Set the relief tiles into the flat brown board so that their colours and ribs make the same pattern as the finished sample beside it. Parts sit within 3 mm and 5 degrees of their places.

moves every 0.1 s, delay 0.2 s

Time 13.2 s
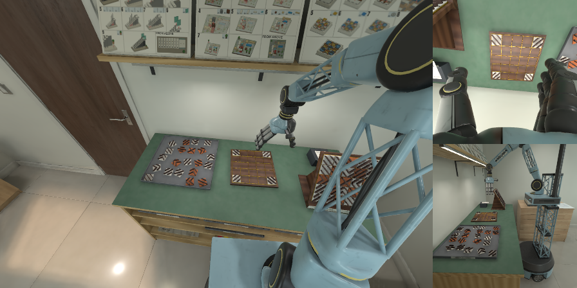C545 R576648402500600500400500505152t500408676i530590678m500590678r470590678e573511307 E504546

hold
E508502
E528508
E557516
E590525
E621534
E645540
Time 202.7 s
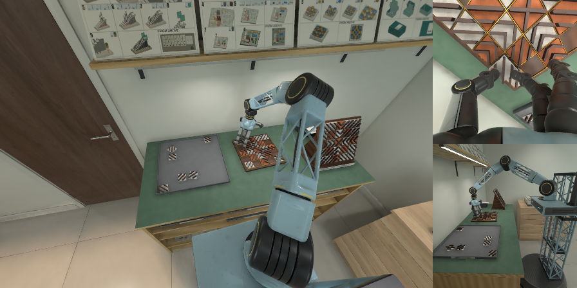C547 R554709471499600500450500413021t500477676i530596676m500521678r470596676e579570381 E486547

R500504499500499500500
R499509499
R499511499
R499510500
R500509500
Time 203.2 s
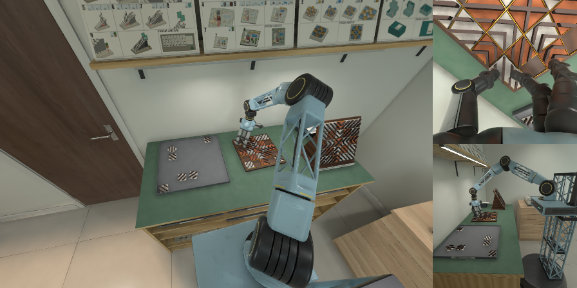C547 R554712471499600500451500413021t500477676i530596676m500521678r470596676e579571382 E486547

R500507500
R500504500
R500502500
hold
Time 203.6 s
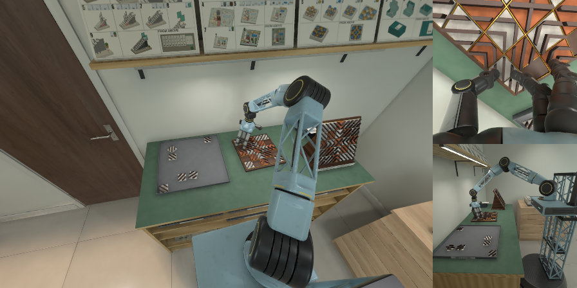C547 R554715471499600500451500413021t500477676i530596676m500522678r470596676e579574383 E486547

hold
Rt500507497i500502499m500489496r500502499
R500501500t500502499i500513493m500495498r500513493
Rt500497499i500523487m500502499r500523486
Rt500495500i500520487m500504500r500521487
R500500500t500495500i500515489m500505500r500515489
R500498500t500495501i500508493m500503501r500509492
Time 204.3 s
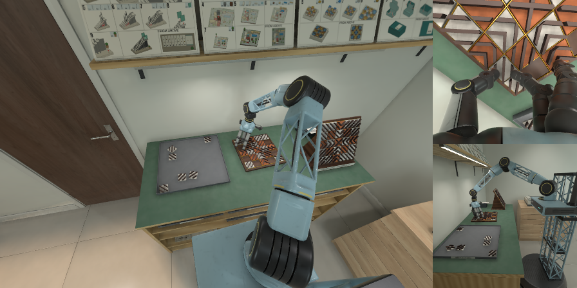C547 R554715471499600500451500413022t500477676i530608669m500522678r470607670e579574383 E486547

R500493500t500496501i500509492
R499487500t500498500i500505496
R494480500t500501500i500503497r500502499
R487478500t500501500
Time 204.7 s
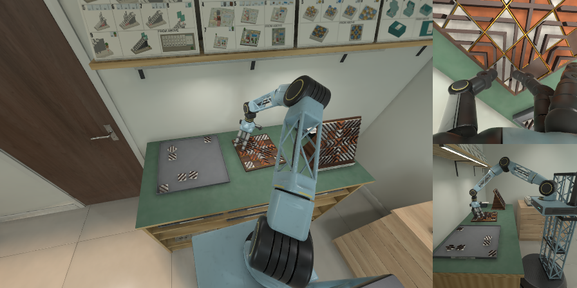C547 R554714471499600500451500413031t500472676i530622659m500526678r470623658e579573383 E486547

R475480501i500501499
R464483503500501500500
R452490504500502500500
R445496504
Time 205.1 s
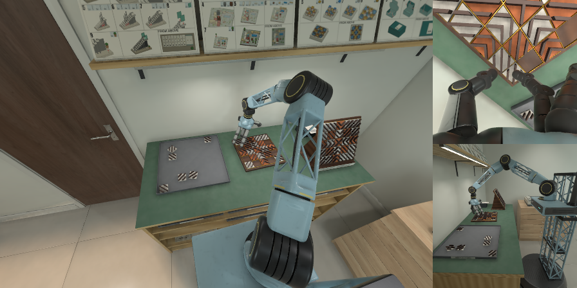C547 R549706471499600501451500413031t500472676i530625657m500526678r470625656e577568381 E486547

R441500504499502500500
R441500504500503500500
R442501504500503500500
R442502504500502500500
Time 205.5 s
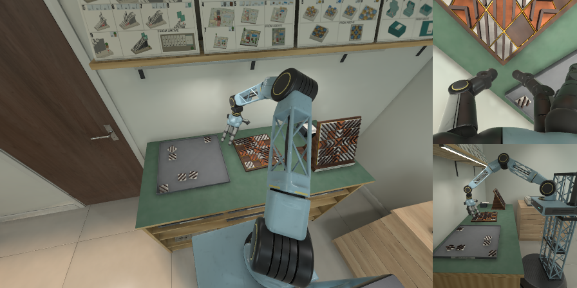C547 R528703473499600500448500414031t500472676i530625657m500526678r470625657e564568384 E486547

R442506505500502500500
R443511505500502500500
R448511504500502500500
R454508503
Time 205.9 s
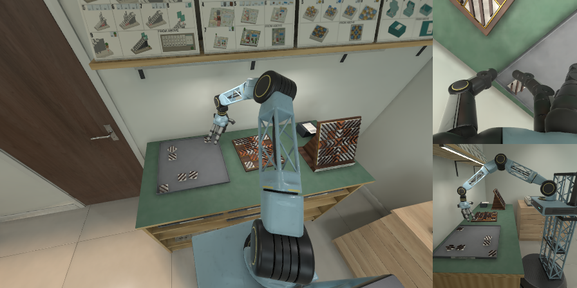C547 R504704474500600500445500416031t500472676i530625657m500526678r470625657e549571388 E486547

R464507502500501500500
R473508502
R483509502
R491508501501501500500
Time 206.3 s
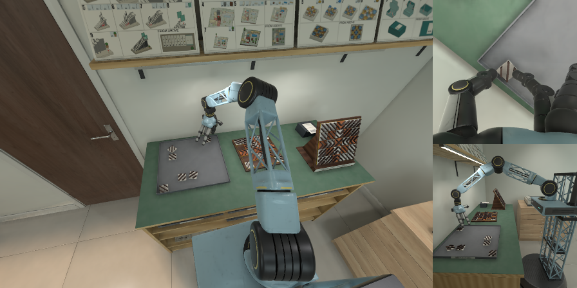C547 R485708476500600499443499418031t500472676i530625657m500526678r470625657e536578391 E486547

R496505500
hold
hold
hold
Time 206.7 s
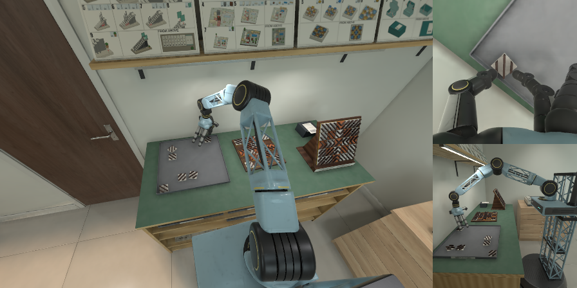C547 R480711476500600500442500418031t500472676i530625657m500526678r470625657e532581392 E486547

R500506499
R498512499500499501500
R498515499
R499513500
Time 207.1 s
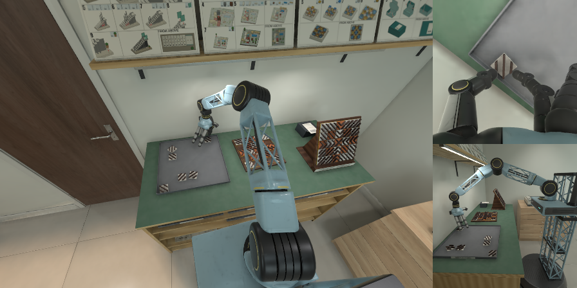C547 R480713476500600500443500418031t500472676i530625657m500526678r470625657e532582392 E486547

R500509500
R500505500
hold
hold
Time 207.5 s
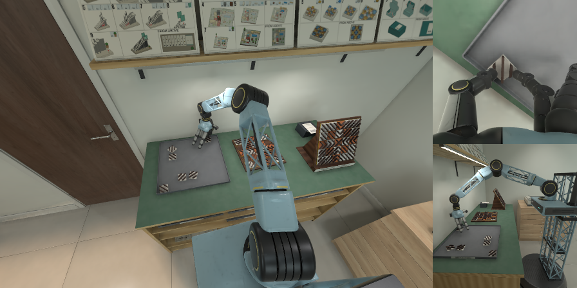C547 R479718476499600500443500418030t500473676i530625657m500526678r470625657e532585393 E486547

Rt500503500m500496500
Rt500505500m500494500
hold
Rt500505500m500494500
Rt500500501m500494500
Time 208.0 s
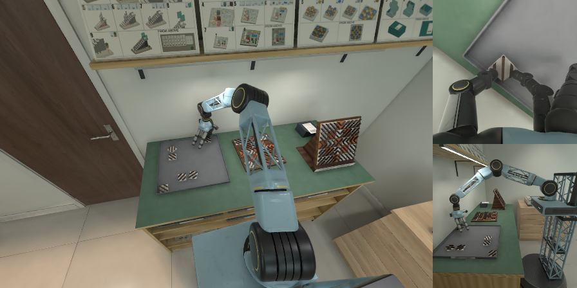C547 R479718476500600500443500418026t500474676i530625657m500523678r470625657e532585393 E486547

Rt500500499m500493500
Rt500500499m500493499
Rm500493499
Rt500504499i500499501m500495498
Rt500507498i500495504m500491496r500497502
Rt500510497i500493506m500486494r500493506
Rt500510497i500493506r500493506
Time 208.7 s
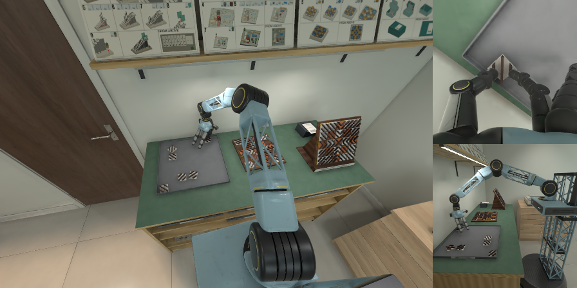C547 R479718476499600500443499418021t500474676i530625657m500518679r470625657e532585394 E486547

R500498500i500492506r500492506
R501491500i500492506r500492506
R504483500500501500500i500492506r500492506
R509476500500503500500i500492505r500492505
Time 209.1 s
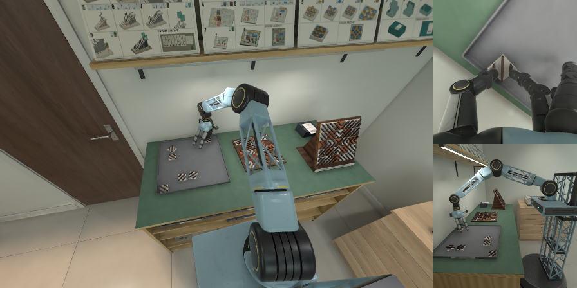C547 R479717475499600500443499418021t500474676i530615665m500519679r470615665e532585393 E486547

R518476499500507500500i500492505r500492505
R529479498500511500500i500493504r500493504
R542482497500515500500i500492504r500492504
R551486497499518500500
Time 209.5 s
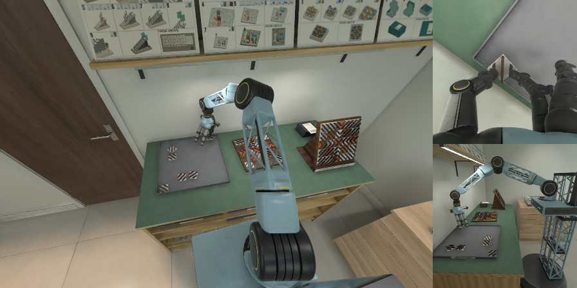C547 R484708475499600500438500422021t500474676i530606671m500519679r470606671e534578391 E486547

R555491496499519500500i500494503r500494503
R557496496499520500500i500494502r500494503
R557498496500520499500
R557499497500520499500
